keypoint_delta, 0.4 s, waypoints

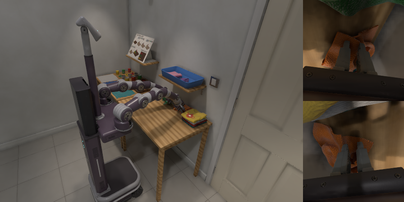R 327 918 1398, 44 85 29, -71 53 -46, 18. L 277 916 1508, 63 77 4, 68 -58 45, 18. Base. Camera 951, 1 50 86, 100 -2 0

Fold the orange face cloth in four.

R415515428458532478452516474 L394510428438549509430530504 B500500500
